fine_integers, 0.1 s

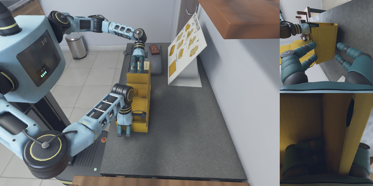R 442 -120 853, 1 -19 -98, 0 -98 19, 4, tips 19 -9 105, 19 11 107, -19 11 108, -19 -8 104. L 461 184 957, 1 -84 -54, -1 54 -84, 48, tips 18 32 123, 19 -32 124, -19 -31 124, -19 31 124. Base. Camera 564 -476 1494, -10 69 -72, 99 11 -4
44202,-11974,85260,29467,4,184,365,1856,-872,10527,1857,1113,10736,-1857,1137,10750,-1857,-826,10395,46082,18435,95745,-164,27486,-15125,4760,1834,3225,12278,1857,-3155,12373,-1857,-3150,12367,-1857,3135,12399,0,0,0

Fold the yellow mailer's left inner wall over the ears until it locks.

44210,-11960,84937,29418,4,173,0,1856,-488,10333,1857,185,10033,-1857,204,10044,-1857,-246,10174,46100,17765,92066,-226,27113,-15712,4928,1836,3196,11582,1857,-3236,11618,-1857,-3231,11613,-1857,3320,11645,3,-14,-3
